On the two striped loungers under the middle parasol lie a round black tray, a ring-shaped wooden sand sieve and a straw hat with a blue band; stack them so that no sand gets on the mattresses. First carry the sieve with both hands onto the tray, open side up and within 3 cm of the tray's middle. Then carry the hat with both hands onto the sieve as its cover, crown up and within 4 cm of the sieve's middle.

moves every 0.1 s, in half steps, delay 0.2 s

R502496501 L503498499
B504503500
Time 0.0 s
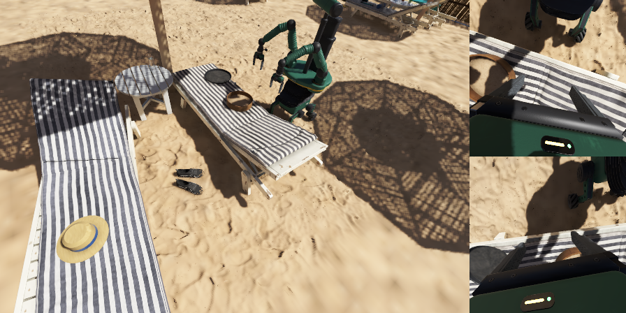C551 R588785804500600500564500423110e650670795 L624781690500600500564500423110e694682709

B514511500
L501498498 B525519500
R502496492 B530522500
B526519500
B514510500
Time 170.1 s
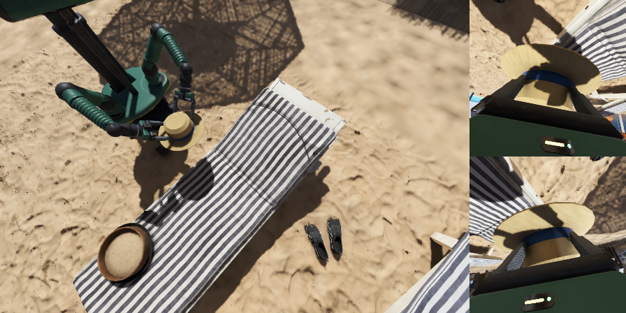C568 R383716383566567533454501589103e278650406 L403716406477568430595500468105e375656517

hold
B500499500
B499497500
B499495500
B499493500
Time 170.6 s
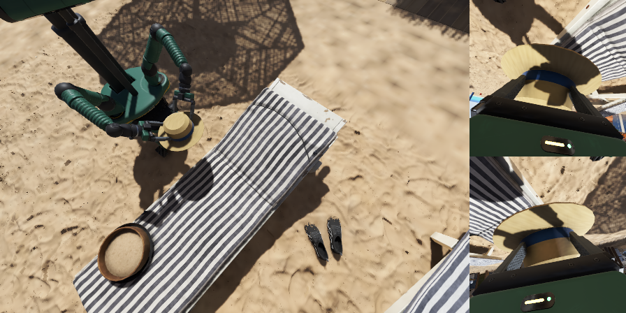C568 R383716382566568533454501589103e277650405 L403716406476568430595500468105e374656517

B498492500
B498491500
B498491500
B498491500
B498491500
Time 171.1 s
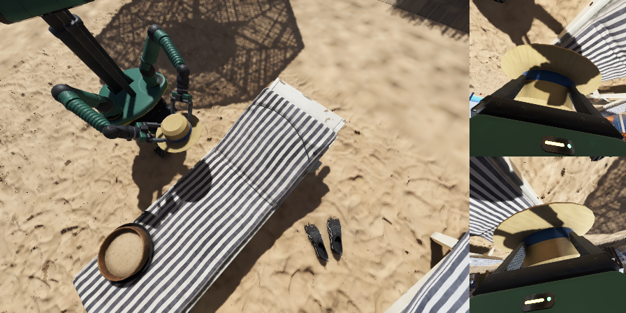C568 R379716379566568533454501589103e274650403 L399716403477568430595500468105e371656514

B498490500
B498490500
B498491500
B498493500
B498494500
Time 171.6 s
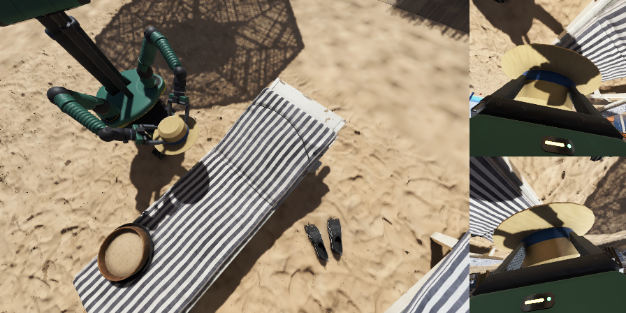C568 R375716376566567533454501589103e269650399 L395716400477568430595499468105e366656511

B498494500
B499495500
hold
hold
B500500500
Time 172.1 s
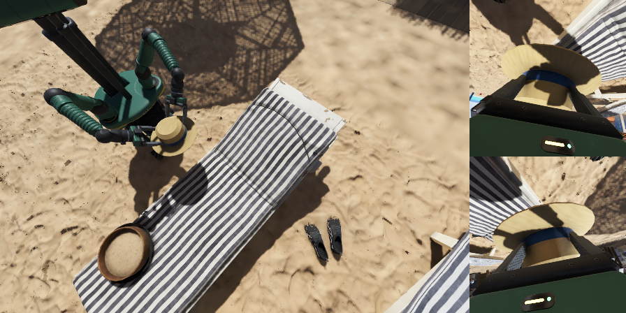C568 R372716374566567533454501589103e267650398 L392716398477568430595499468105e364656509

B500499500
B499498500
B499498500
B499497500
B500496500
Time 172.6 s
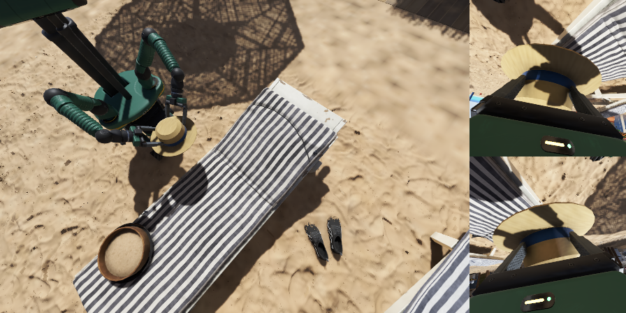C568 R372716374566568533454501589103e267650397 L392716398477568430595499468105e364656509

B499496500
B499496500
B499495500
B499494500
B498493500
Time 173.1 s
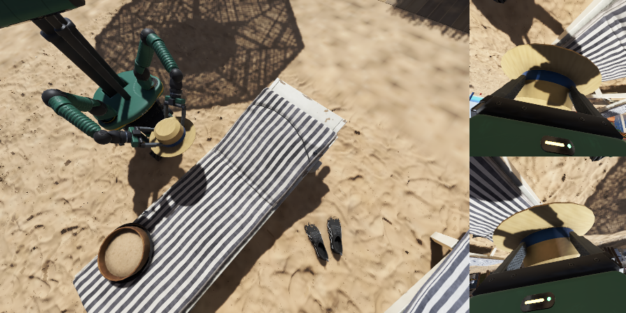C568 R370716373566568533454501589103e265650396 L390716396476568430595500468105e362656507

B498493500
B498493500
B498492500
B498491500
B498491500
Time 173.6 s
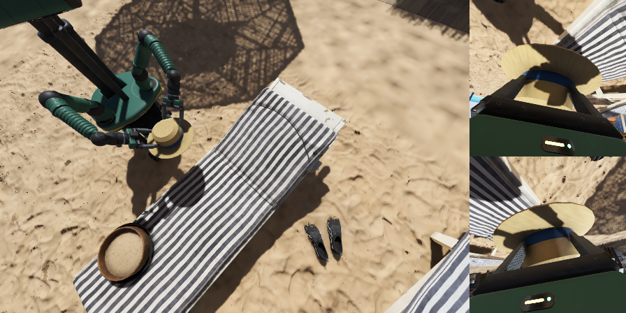C568 R367716370566568533454501589103e261650393 L387716394476568430595500468105e358656505

B498490500
B498489500
B498489500
B497489500
B497489500
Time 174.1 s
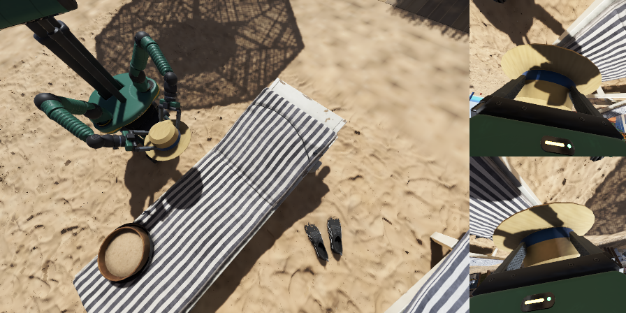C568 R362716367566568533454501589103e257650390 L382716390477568430595500468105e354656501

B497488500
B497487500
B497487500
B497487500
B497486500
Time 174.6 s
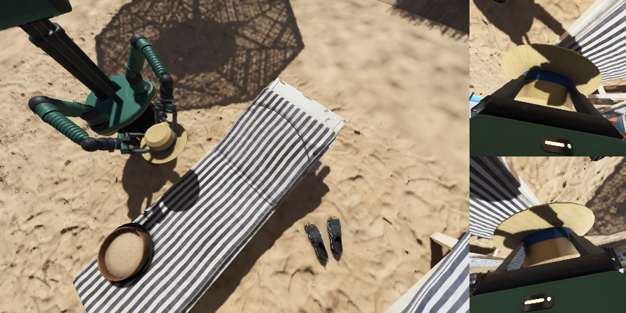C568 R356716363566568533454501589103e251650386 L376716386477568430595500468105e348656497

B497485500
B497485500
B497485500
B496485500
B496485500
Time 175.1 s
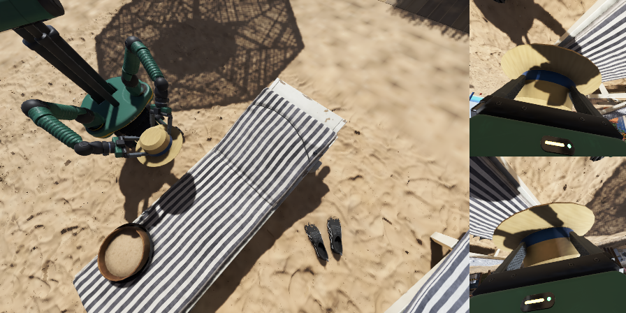C568 R350716358566568533454501589103e245650381 L370716381477568430595500468105e342656492

B496485500
B497484500
B497484500
B496484500
B496483500
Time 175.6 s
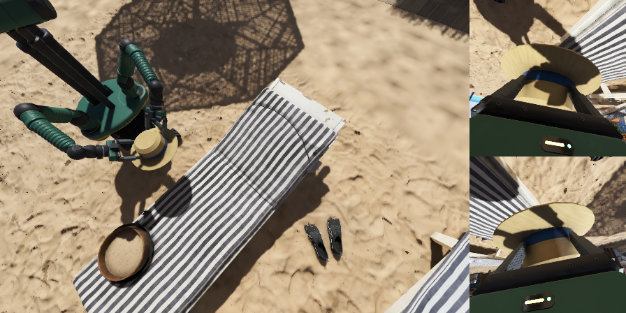C568 R343716352566568533454501589103e237650375 L363716376477568430595500468105e334656487

B496483500
B496483500
B496483500
B496483500
B496483500
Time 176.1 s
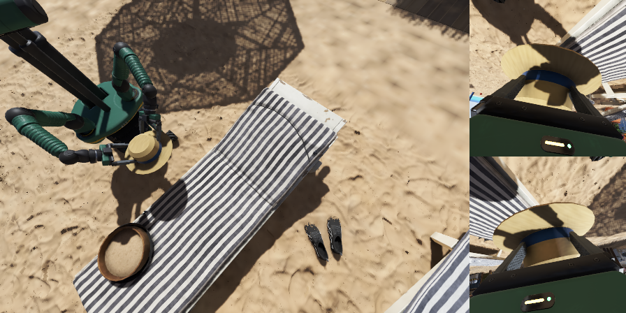C568 R335716347566568533454501589103e230650370 L355716370477568430595500468105e326656481

B496483500
B496483500
B497484500
B497484500
B496483500
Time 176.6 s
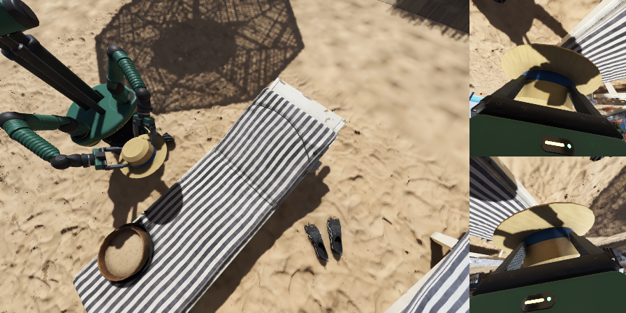C568 R327716341566567533454501589103e222650364 L347716364477568430595499468105e319656475

B496483500
B496483500
B496483500
B496484500
B496484500
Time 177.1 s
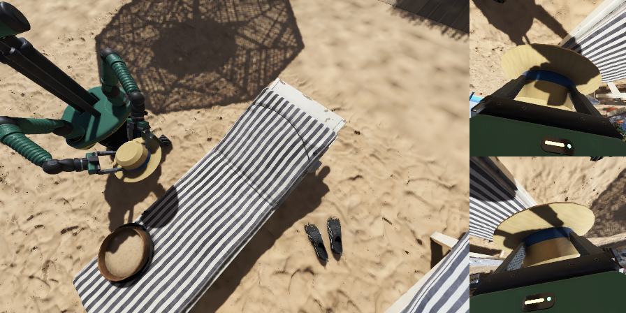C568 R319716335566568533454501589103e214650358 L339716359476568430595500468105e311656469

B497484500
B497484500
B496485500
B496485500
B497485500
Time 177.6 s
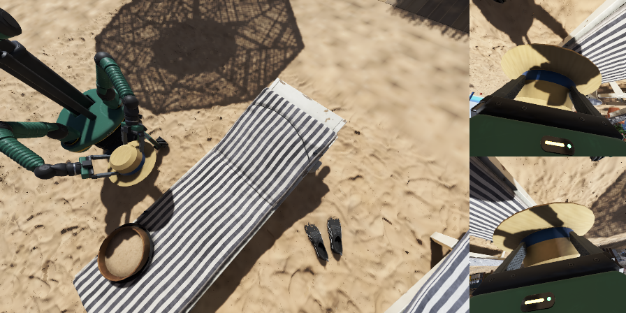C568 R312716329566568533454501589103e207650353 L332716353476568430595500468105e304656464

B497485500
B497486500
B497486500
B497487500
B497487500
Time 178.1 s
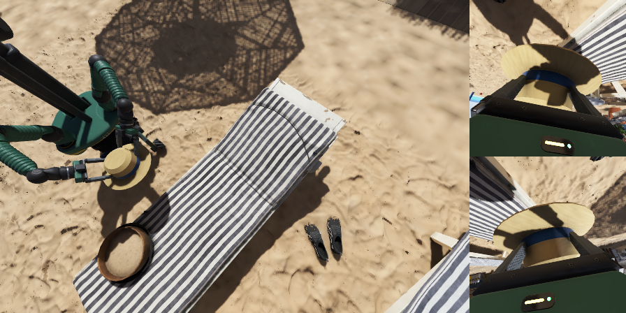C568 R305716325566568533454501589103e200650348 L325716348477568430595500468105e297656459

B497487500
B497488500
B497489500
B497489500
B497489500
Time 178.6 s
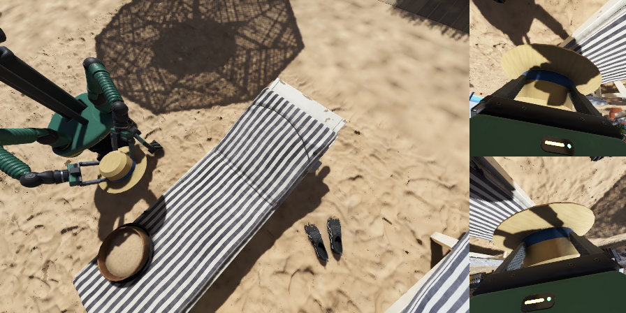C568 R300716320566567533454501589103e195650343 L320716344477568430595500468105e291656455

B498489500
B498490500
B498491500
B498492500
B498492500
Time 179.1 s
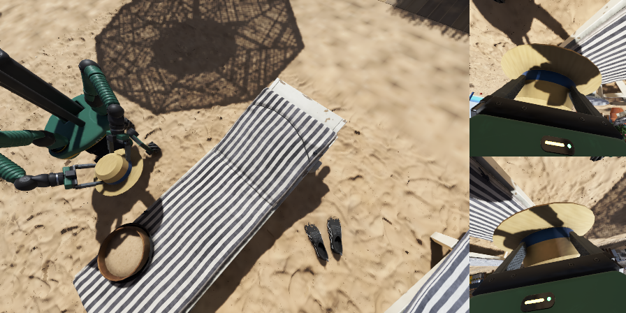C568 R295716317566567533454501589103e190650340 L315716340477568430595500468105e287656451

B498492500
B499493500
B499493500
B498494500
B498495500
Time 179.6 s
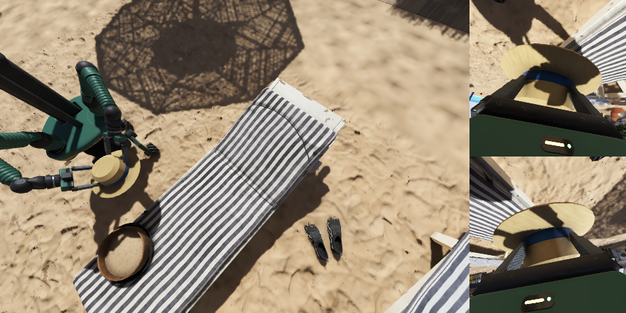C568 R292716314566568533454501589103e186650337 L312716338476568430595500468105e283656449

B499496500
B500496500
B499496500
hold
B500498500
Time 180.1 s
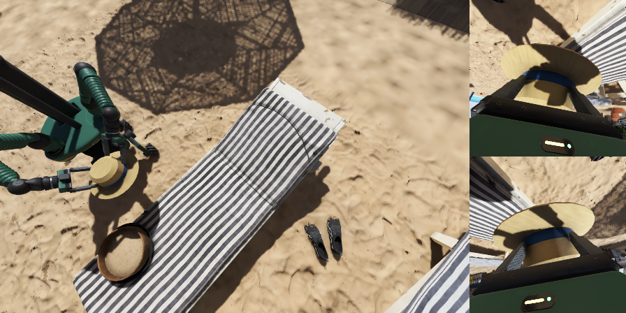C568 R290716313566568533454501589103e184650336 L310716336476568430595500468105e281656447

hold
B500499500
hold
hold
B502499499
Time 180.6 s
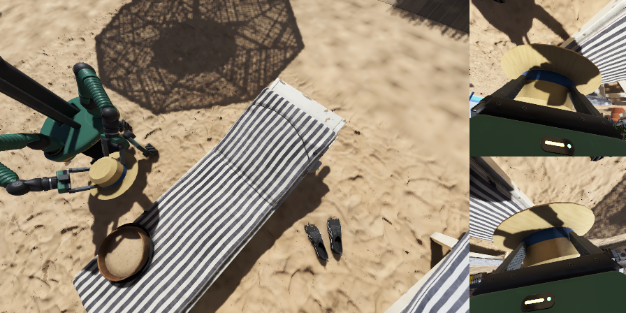C568 R289716312566568533454501589103e184650335 L309716336477568430595500468105e281656447

B504498498
B505497498
B506496498
B507496497
B507496496
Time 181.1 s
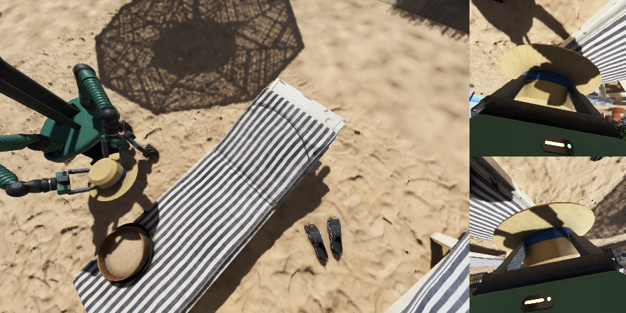C568 R289716309566568533455501589103e184650333 L309716333476568430594500467105e282656444

B508495496
B508495496
B509495496
B509495495
B508495495
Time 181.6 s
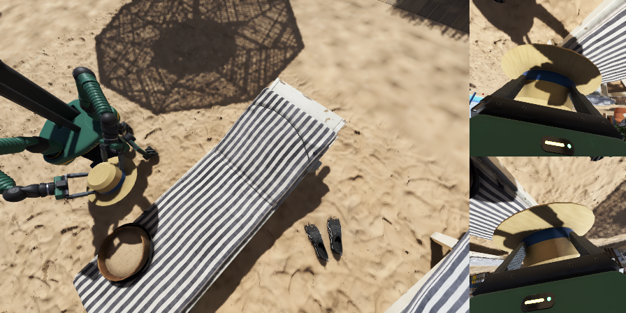C568 R289716303567568532456501590103e184650328 L310716326475568431594499466105e284656437

B508495496
B507496497
B506496497
B506497497
B505497498
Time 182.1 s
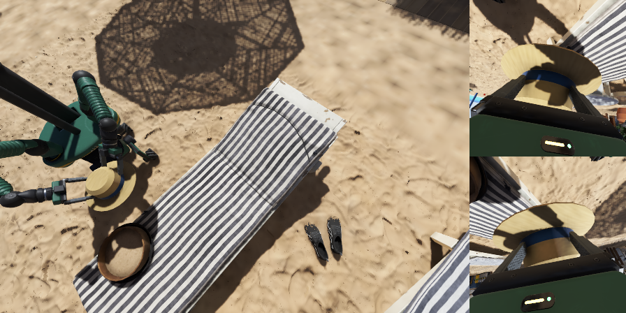C568 R289716297567568531457501590103e185650324 L310716320474568431593500464105e286656431

B503498498
B502499499
hold
hold
B502499499
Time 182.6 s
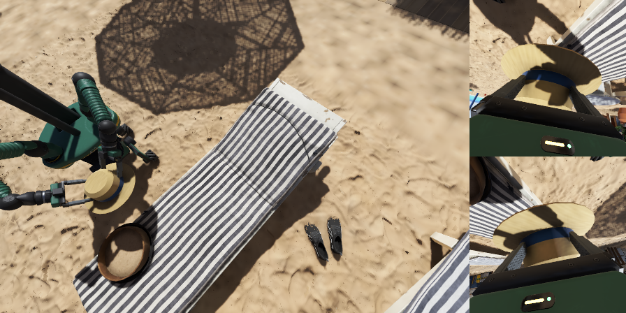C568 R289716294567567531458501591103e185650322 L310716317474568431593500464105e286656429

B504498498
B505497498
B505496497
B506496496
B507496496
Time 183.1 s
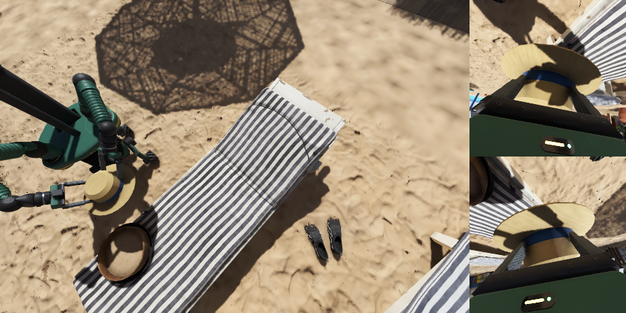C568 R289716292567568530459501591103e185650320 L310716314473568431593500463105e287656426

B508495496
B509495496
B509495496
B509495496
B508495496
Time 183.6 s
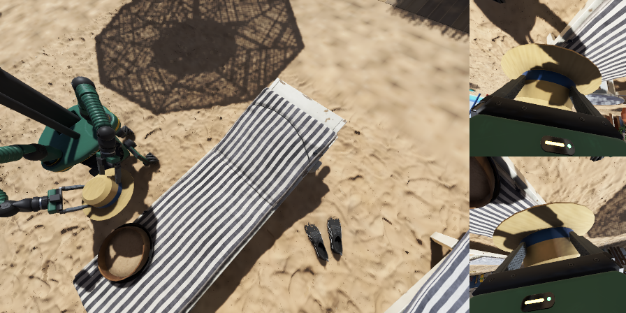C568 R288716285568568529460501592103e185650315 L310716307472568432592500462105e289656420

B508495496
B507496496
B507497497
B506497497
B504497498
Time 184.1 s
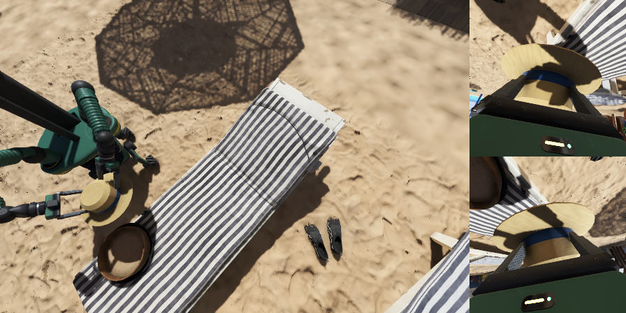C568 R288716279568567528461501592103e185650310 L310716301471568432592500460105e291656414

B503498498
hold
hold
B501499500
B502498499
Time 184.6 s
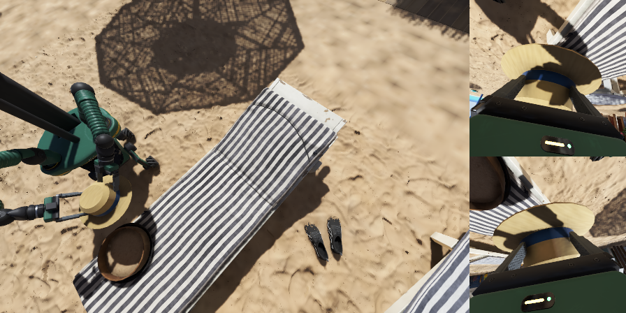C568 R288716277568568528462501592103e185650309 L310716298471568432592500460105e291656411

B504498498
B505498498
B506497498
B506496497
B507495496
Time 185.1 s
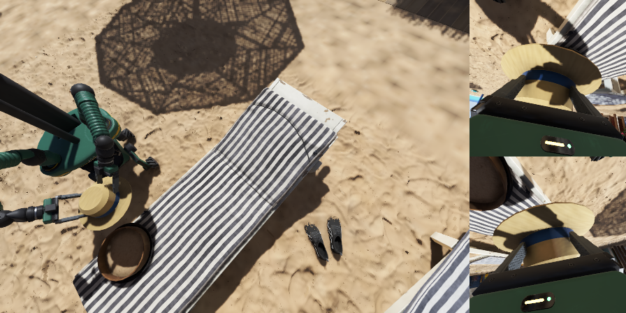C568 R288716274569568527462501593103e185650306 L310716295470568433591500459105e292656408

B508495496
B509495496
B509495496
B508495495
B508495495
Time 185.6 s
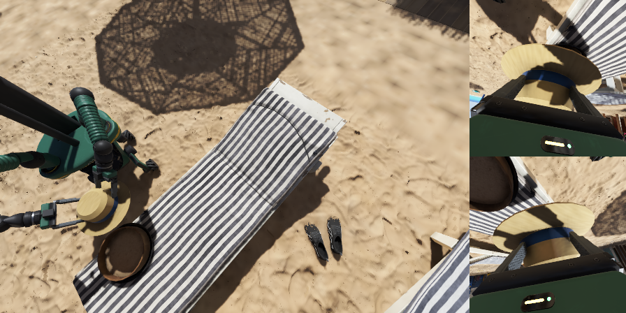C568 R287716267569568526464501593103e185650301 L310716288469568433591500458105e293656402

B508495496
B508496497
B507497497
B505497497
B504497498
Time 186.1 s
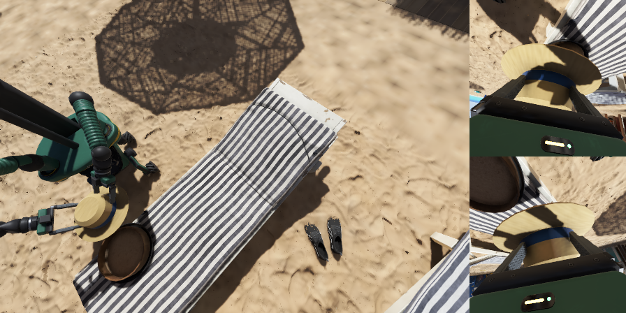C568 R286716261569567525465501594103e185650297 L309716282468568434590500456105e295656395

B503498498
hold
B501499500
hold
B502499499
